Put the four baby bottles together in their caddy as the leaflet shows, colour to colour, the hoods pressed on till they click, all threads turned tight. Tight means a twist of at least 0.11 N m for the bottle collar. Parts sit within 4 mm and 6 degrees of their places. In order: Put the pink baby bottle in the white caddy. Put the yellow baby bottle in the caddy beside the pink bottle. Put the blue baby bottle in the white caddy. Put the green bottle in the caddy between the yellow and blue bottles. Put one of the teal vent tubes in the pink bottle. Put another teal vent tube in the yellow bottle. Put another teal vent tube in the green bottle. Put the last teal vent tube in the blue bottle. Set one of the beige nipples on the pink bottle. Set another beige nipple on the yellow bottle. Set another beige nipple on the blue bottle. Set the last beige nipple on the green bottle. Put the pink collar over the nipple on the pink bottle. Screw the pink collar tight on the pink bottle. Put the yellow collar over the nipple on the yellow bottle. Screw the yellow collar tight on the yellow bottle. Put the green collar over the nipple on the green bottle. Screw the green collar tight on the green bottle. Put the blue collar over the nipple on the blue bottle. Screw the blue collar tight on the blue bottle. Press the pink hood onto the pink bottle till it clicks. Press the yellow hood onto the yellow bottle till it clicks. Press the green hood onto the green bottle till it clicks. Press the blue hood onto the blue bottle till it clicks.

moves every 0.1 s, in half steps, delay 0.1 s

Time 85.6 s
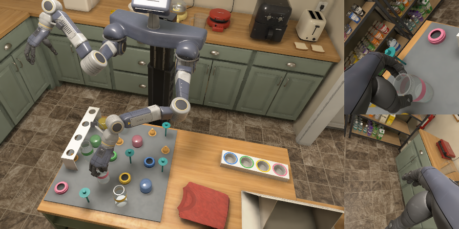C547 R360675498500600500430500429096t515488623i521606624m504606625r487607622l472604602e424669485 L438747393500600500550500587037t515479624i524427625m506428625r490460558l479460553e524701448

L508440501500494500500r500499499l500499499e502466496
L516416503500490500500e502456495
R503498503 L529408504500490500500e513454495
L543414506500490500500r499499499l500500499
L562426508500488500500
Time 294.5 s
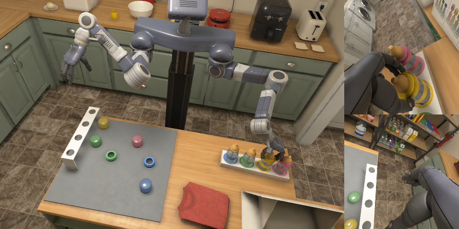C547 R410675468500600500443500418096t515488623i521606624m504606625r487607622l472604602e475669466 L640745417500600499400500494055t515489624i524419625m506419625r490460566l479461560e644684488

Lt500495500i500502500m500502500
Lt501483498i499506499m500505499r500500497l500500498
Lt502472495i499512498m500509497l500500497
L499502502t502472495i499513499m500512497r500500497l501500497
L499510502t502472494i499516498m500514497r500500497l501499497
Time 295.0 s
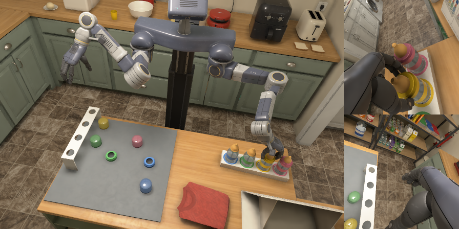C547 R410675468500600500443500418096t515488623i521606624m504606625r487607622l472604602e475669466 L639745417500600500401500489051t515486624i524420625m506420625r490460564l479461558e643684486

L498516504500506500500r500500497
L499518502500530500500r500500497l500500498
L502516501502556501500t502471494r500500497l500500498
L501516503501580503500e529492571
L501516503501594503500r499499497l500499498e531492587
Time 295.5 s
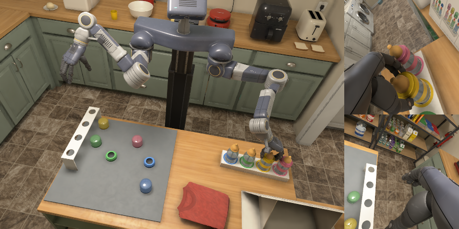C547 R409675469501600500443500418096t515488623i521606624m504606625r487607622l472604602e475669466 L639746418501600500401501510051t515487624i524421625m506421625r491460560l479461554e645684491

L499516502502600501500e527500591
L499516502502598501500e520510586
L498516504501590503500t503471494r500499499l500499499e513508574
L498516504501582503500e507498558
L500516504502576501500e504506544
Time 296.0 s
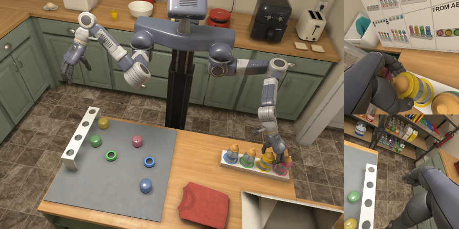C547 R409675469500600500443500418096t515488623i521606624m504606625r487607622l472604602e475669466 L639746417500600500445500584051t514487624i524421625m506421625r490459557l478459552e651682513

L500516504500572500500t504471494r500498499e503522528
L500516504501570503500
L500516504501572503500
L500516504502574501500e498584490
L500516504502576501500e493588473
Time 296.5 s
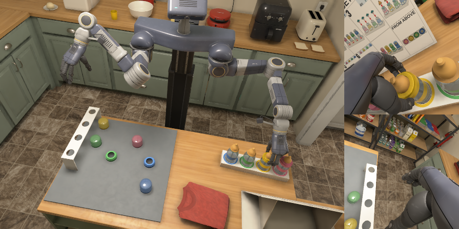C547 R410675469500600500443500418096t515488623i521606624m504606625r487607622l472604602e475669466 L639746417500600499511501599051t516487624i524421625m506422625r490457556l478459551e652688520

L498516504502584501500
L500516504503594499500
L500516504503600499500
L500516504502600501500e477492397
L500516504502588501500e473478404
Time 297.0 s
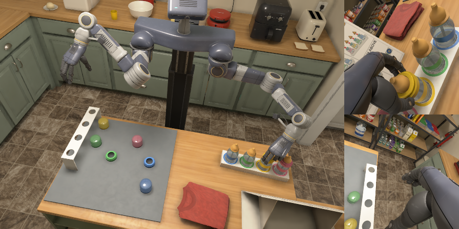C547 R410675469500600500443500418096t515488623i521606624m504606625r487607622l472604602e475669466 L639746417500600499580500560051t516487624i524421625m506422625r490457556l478459551e649701505

L500514504501572498500t501477496i499512499m500510498e473476420
L500506504501542498500t500491499i499505499m500504499
L502498505t499501500i500499500m500499500
L502498505t499502500i500498500m500498500
L500498504501496498500t499500500i500499500m500499500
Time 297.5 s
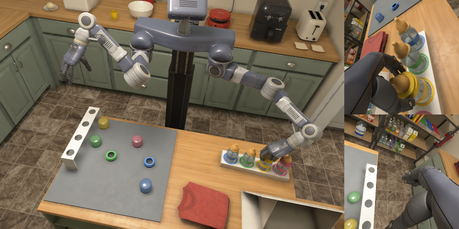C547 R410675468500600500443500418096t515488623i521606624m504606625r487607622l472604602e475669466 L639746417499600499599501513053t517488624i524420625m506421625r490457556l478459551e644696490

L498498504500476500500t500501500i500499500m500499500
L497498503500450500500t500505500i500495500m500495500r500501501l500501501
L498498504500428500500t500505500m500494500r500501502l500501504e525512580
L498498504500414500500t499502500i500497500m500496500r500502506l500501503
L498498504500408500500r500501504l501501505e518500590
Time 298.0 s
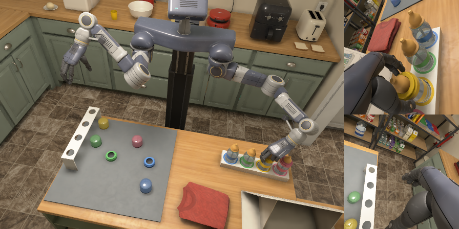C547 R410675468500600500443500418096t515488623i521606624m504606625r487607622l472604602e475669466 L639746417500600500589500546063t516493624i524415625m506415625r490458557l478459553e648698501

L497498503498408499500r500501507l501501504
L497498501498412499500l501501504e509472561
L497498501498418499500r500501503l500500502
L499498502500424500500r500500501l500500501
L498498504499428502500e500440504
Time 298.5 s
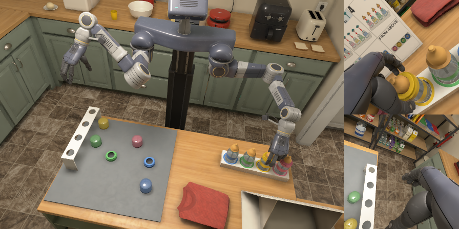C547 R410675468500600500443500418096t515488623i521606624m504606625r487607622l472604602e475669466 L639746417500600500525499597064t515493624i524414625m506414625r490460565l479461559e652692519

L498498504497428501500t500497500i500503500m500502500e499464493
L498498504498432499500t500494500i500506500m500505500e500490487
L497496501500438500500
L500496500500458500500t500495500i500505500m500505500
Lt500501500i499500500m500505500
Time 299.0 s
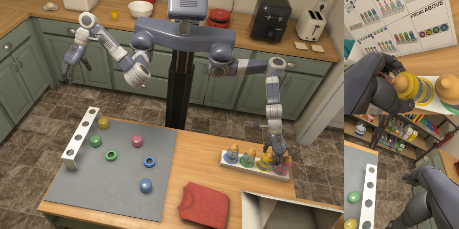C547 R410675468500600500443500418096t515488623i521606624m504606625r487607622l472604602e475669466 L639746418500600500459500591055t515489624i524419625m506418625r490460566l479461559e652684517

Lt499500500m500499500
L498498504500500500500t500490500i499504500m500502500r500500499
Lt501478497i500510499m500507498r500500497l500500498
Lt502470494i499515498m500514497l501500497
L497506501t503461489i498521496m499519495r500500497
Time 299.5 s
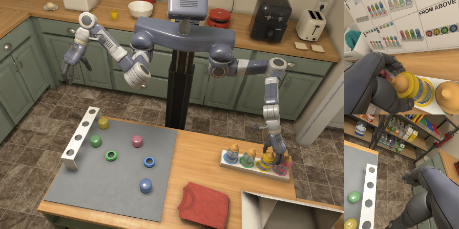C547 R410675468500600500443500418096t515488623i521606624m504606625r487607622l472604602e475669466 L640746418500600500455500589053t515487625i524419625m506419625r490460564l479461559e652684517

L497514501500502500500t504461489i498522496m499519495r500500497l501499498
L498516504500518500500t504459487i498524495m500521494l501500498
Re500500500 L498516504502540501500r500500497l500500498e501508516
Re500500500 L499514502502558501500l500500498e501502518
Re500500500 L499514502502566501500r500499497l500500498e500518513
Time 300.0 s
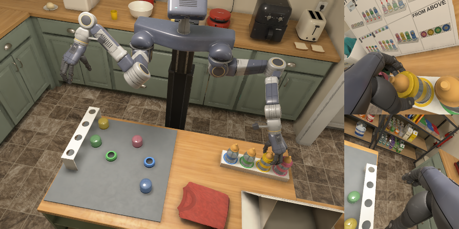C547 R410675469500600500443500418096t515488623i521606624m504606625r487607622l472604602e475669466 L639746418500600500474500597050t516486624i524420625m506421624r491460560l479461554e652685520

L499514502502566501500e501540507
L498514504501562503500l500499498e500548496
L498518504501556503500m500519495r499499499e498550490
L498526504500548500500e497544483
L498530504501552498500e494550475
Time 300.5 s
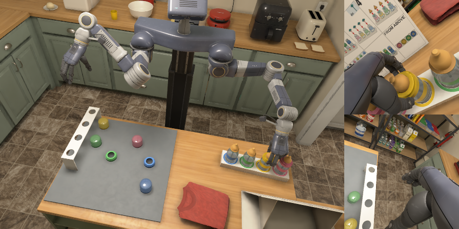C547 R410675469500600500443500418096t515488623i521606624m504606625r487607622l472604602e475669466 L639746417500600499525501597050t516486624i524421625m506422624r490459557l479460552e652693519

L498530505504576500500t502458487i498522496r500499499l500499499e489552451
L498530504504598500500e485532421
L501530503504606500500e478514404
L502528505503600499500e473502400
L502528505503588499500e468492406
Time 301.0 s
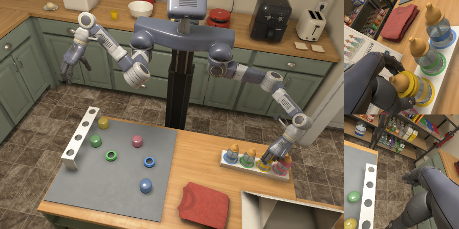C547 R409675469501600500443500418096t515488623i521606624m504606625r487607622l472604602e475669466 L639747417500600499584501555050t519486624i523421625m506422624r490457556l478458551e649699503

L504528506503564499500
L504528506504530500500
hold
L504526506503504499500
hold
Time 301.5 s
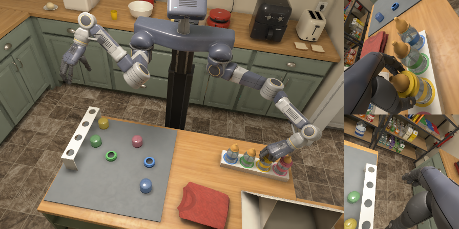C547 R409675469501600500443500418096t515488623i521606624m504606625r487607622l472604602e475669466 L639747417499600499599501513050t519486624i523421625m506423624r490457556l478458551e644697489

hold
L504514506t500460488i499521496m500517496
L504502506t499471494i499515498m500512498
L504498506501500498500t500490499i500505500m500504499
L504496506t501501500i500499500m500500499
